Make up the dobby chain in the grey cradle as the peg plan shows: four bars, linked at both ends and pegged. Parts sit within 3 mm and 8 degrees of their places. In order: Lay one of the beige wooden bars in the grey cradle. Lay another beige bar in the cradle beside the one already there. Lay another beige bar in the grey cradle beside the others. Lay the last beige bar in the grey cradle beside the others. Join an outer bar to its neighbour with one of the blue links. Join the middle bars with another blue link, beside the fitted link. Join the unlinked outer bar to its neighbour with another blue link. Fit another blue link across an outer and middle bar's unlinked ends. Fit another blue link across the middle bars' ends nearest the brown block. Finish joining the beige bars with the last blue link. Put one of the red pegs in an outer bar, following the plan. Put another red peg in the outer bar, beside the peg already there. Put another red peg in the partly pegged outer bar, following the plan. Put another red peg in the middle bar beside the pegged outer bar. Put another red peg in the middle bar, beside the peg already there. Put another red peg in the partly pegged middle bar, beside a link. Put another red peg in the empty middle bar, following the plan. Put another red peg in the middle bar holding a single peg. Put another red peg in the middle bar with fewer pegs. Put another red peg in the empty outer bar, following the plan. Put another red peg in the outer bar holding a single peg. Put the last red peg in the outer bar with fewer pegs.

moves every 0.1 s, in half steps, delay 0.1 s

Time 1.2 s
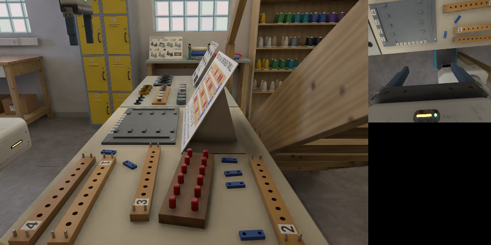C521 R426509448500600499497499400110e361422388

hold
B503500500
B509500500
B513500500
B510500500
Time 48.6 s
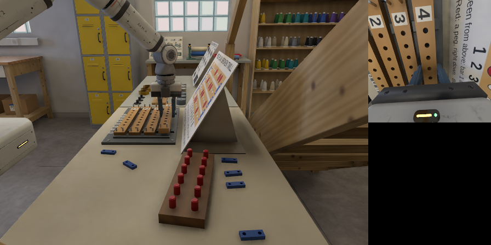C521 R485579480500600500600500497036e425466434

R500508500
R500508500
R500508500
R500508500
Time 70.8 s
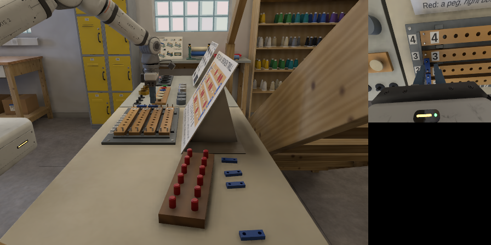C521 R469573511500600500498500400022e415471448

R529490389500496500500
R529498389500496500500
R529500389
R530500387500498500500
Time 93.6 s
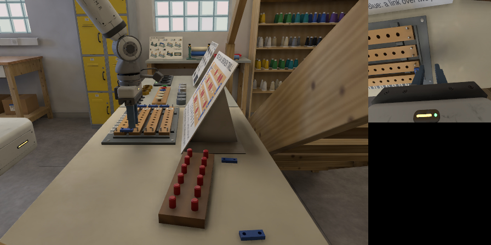C521 R463570431500600500496500400027e409438408

R566498409
R564500408498498499500
R563500410498498499500
R565500411498496499500
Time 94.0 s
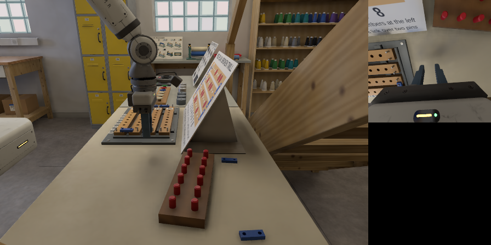C521 R476570412500600501498501400027e416440398

R565500411
R565500411498498499500
R565500411498498499500
R565500411498496499500
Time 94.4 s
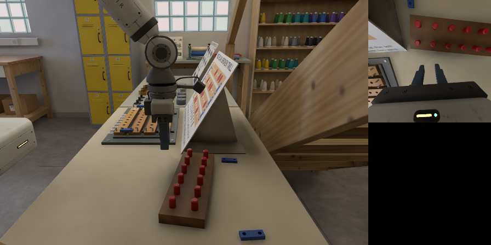C521 R490570394500600501500500400027e423445389

R563500410
R563498410
R565498411500498500500
R565500411500496500500
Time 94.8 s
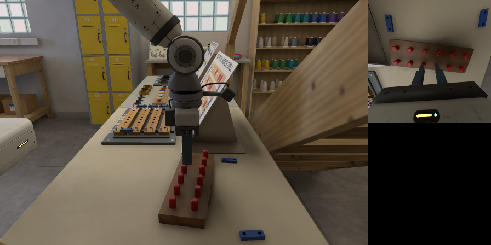C521 R504570375500600500501500400027e431451380

R565500411
R565500411498498499500
R565500411498498499500
R563504410498496499500
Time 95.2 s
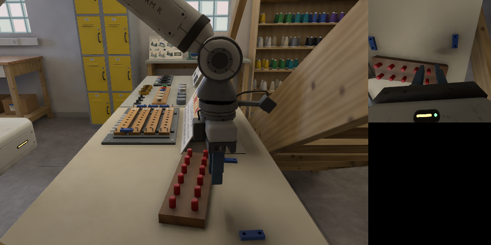C521 R517570356499600500504500400027e438461370

R561508413
R551518429
R540528447
R522528471
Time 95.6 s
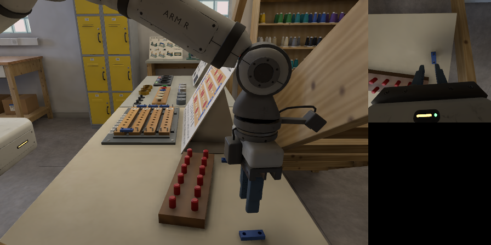C521 R529573339499600500505500400027e446475361

R508522489
R501512498
R500508500
R499504502500498500500
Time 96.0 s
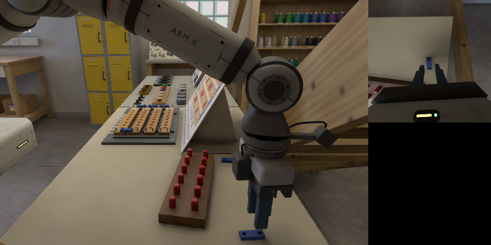C521 R531577336500600500505500400027e448481359

hold
hold
hold
hold
R497514500
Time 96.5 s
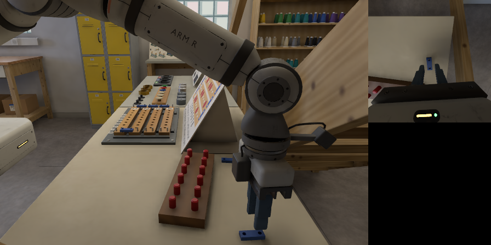C521 R531577337500600500506500400027e448482359

R494528501500502500500
R493534502
R496528502
R497524500
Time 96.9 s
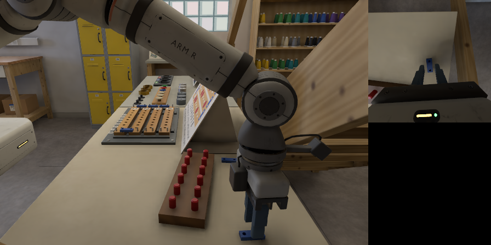C521 R530583337500600500505500400027e449483359

R498522499
R498514499
hold
hold
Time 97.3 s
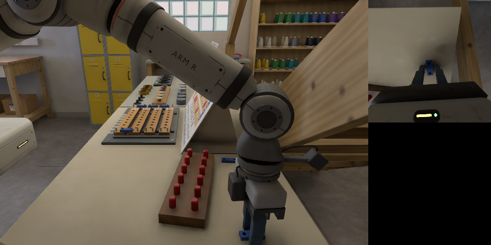C521 R530587337500600500505500400027e450485359

R500498500500500500473
hold
hold
R500500500
hold
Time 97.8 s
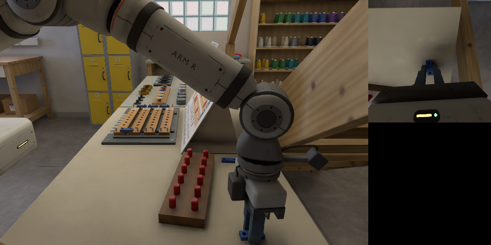C521 R530586337500600500505500400016e450485359

hold
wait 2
R499474502
R495448506
R484426528
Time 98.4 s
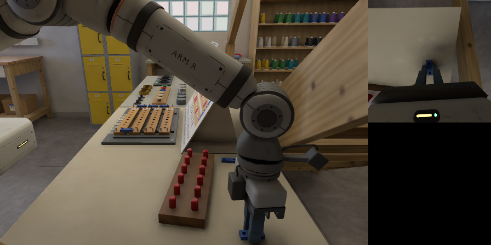C521 R530585337500600500505500400015e449484359

R469426551500502500500
R455442576
R444468591
R441488598502502501500
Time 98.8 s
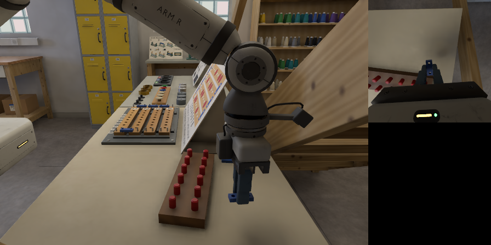C521 R524571347500600500504500400015e443469365

R441496598
R441498598500502500500
R441498598500502500500
R441500598
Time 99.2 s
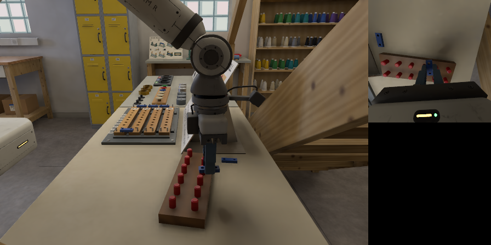C521 R512569367500600500503500400015e435457375

R441500598502502501500
R441500598
R441498598502502501500
R441500598
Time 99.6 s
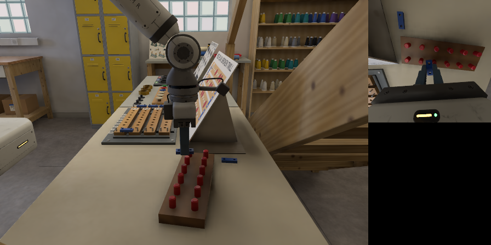C521 R499569388500600500502500400015e429449386

R441500598500502500500
R441500598500502500500
R441500598502504501500
R441498598
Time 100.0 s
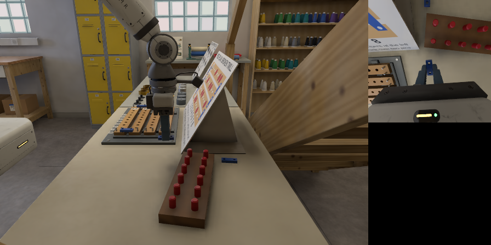C521 R487569409501600499500499400015e422444396

R441500598
R441500598500502500500
R442502597
R449506587502502501500
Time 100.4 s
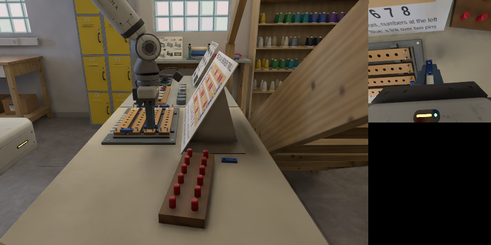C521 R474569430500600499498499400015e415442406

R457512570
R474518541
R491520516
R500516503
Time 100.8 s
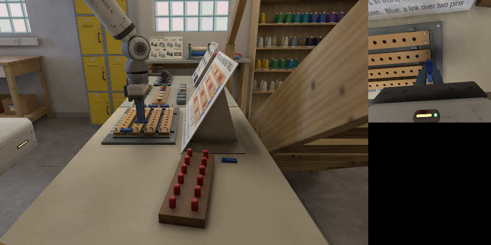C521 R466572445500600500498500400015e412443414

R500508500
hold
hold
hold
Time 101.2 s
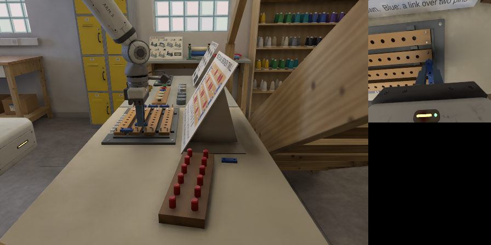C521 R465574445500600500497500400015e413444415

hold
R500500500
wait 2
R500502500
R500506500
R499510502
R499510502
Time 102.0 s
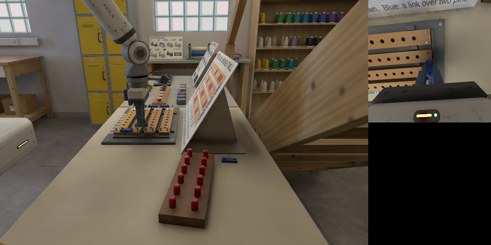C521 R466575445500600500498500400015e414444415

R500510500
R500510500
R500510500
R500510500
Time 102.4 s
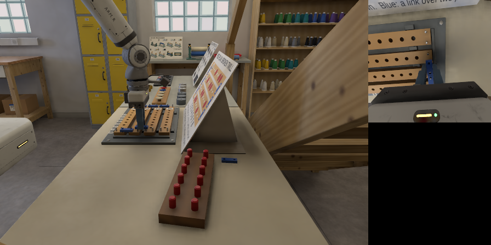C521 R465577445500600500498500400015e415445416

R500510500
R500510500
R500508500
hold
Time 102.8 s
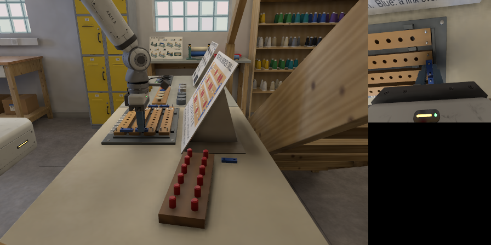C521 R465579445500600500498500400015e416446416

hold
R500500500
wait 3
R500500500500500500514
R500502500500500500507
hold
R498502499
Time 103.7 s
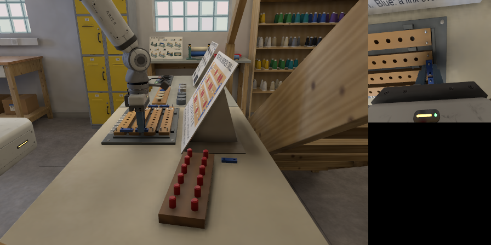C521 R466579445500600500498500400018e416446416

hold
hold
hold
R503476500500498500500
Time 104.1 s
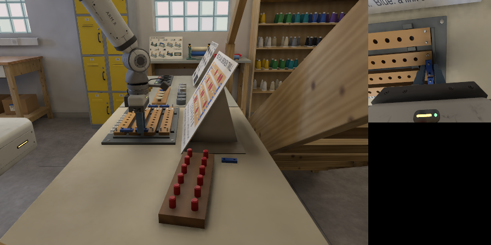C521 R465580445500600500498500400022e416446416

R508452493501494498500
R530450467499480494500
R556464439500462490528
R573480423501452488500
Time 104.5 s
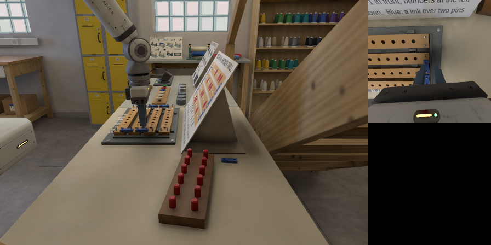C521 R470571441503600500508500400022e413443413

R577490418502448487500
R576496419502448487500
R577500421504448488500
R577500421506448489500
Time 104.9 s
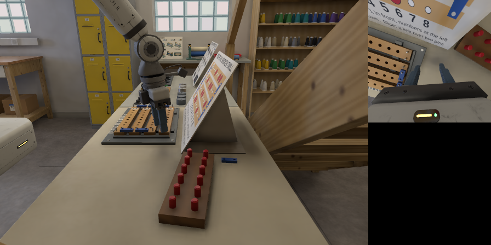C521 R486569424510599505544500410050e418443403

R577498421507448488500
R579498425507446488500
R583498430508444489500
R587500438510442490500
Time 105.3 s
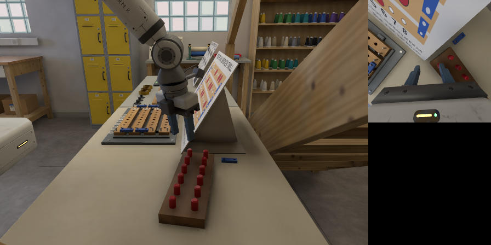C521 R502569408514598516575500433050e425447392

R592500452512442491500
R597500478512442494500
R598504504512446494500
R581520516509458494500
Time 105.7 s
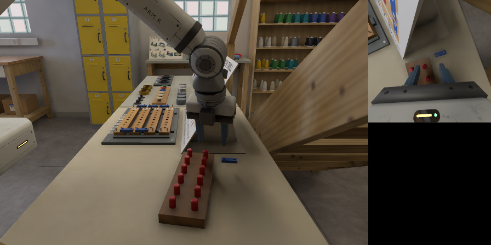C521 R522569400508595529595501470050e438459383

R558532516508470496500
R530532510504484498500
R512526504
R502514501
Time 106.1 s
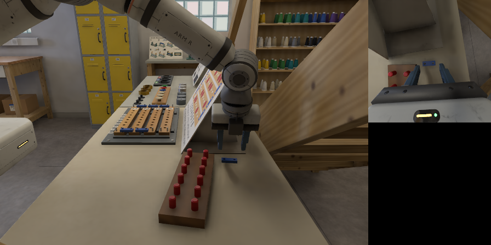C521 R533576402504594535599501488050e448475382

R497506500
R498502499
R500500500
hold
hold
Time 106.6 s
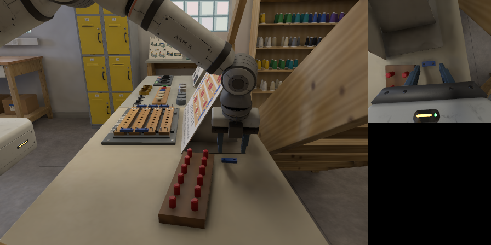C521 R533577402504594535599500488050e449476382

hold
R498512506
R497526510
R498532513
R499528512500502500500
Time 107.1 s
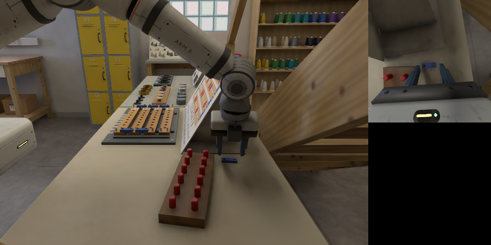C521 R532581404504594535599500488050e449477383

R498524509
R500520507
R501512506
hold
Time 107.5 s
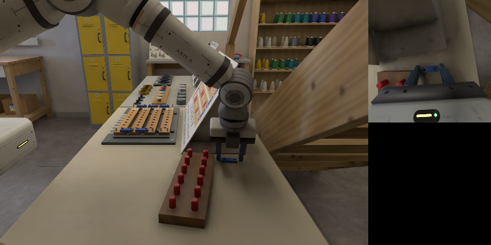C521 R532586406504594535599500487050e451480384

hold
R498498499500500500460
R498500499500500500460
R500500500500500500460
R500500500500500500460
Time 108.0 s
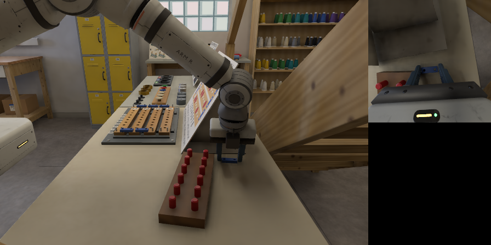C521 R532586406504594535599500487043e451480384

R500500500500500500490
R500500500500500500490
R500500500500500500490
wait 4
R498478499
R499452494
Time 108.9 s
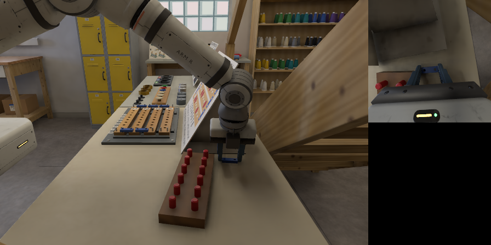C521 R532586406504594535599500487042e451480384

R506428479
R511428463
R518466443
R518514433
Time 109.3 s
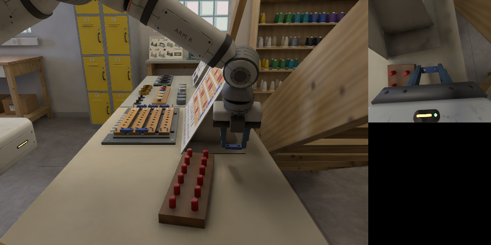C521 R534572400505594535599500487042e448475382

R514548448
R509554474
R502542494
R501526498
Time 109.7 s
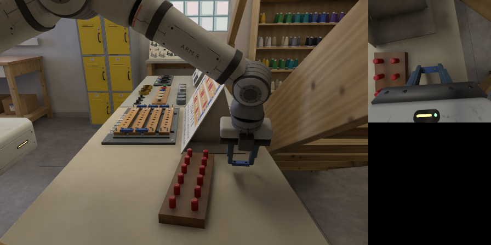C521 R536581391504594535599500487042e451482377

R498514499
hold
R500502500
hold
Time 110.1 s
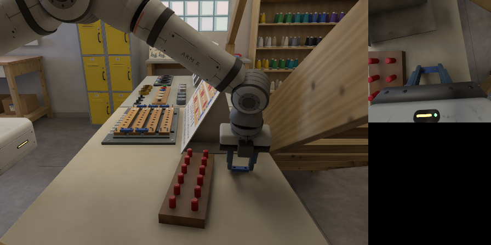C521 R536584391504594535599500487042e452484377

R500500500
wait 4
R500502500
R500506500
R500508500
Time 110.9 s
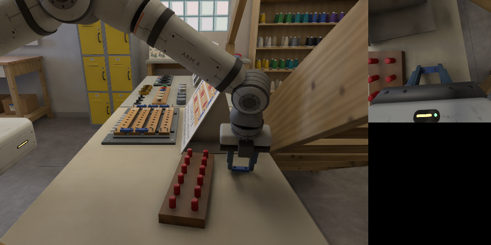C521 R537584391504594535599500487042e452484377

R500508500
hold
R500502500
hold
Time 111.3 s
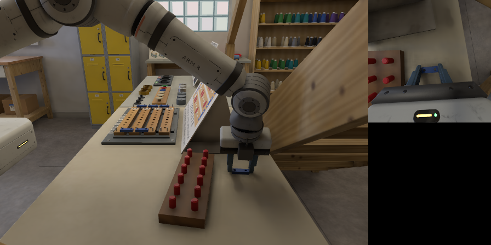C521 R537586391504594535599500487042e453485377

hold
R499500502500500500514
R499500502500500500513
hold
hold
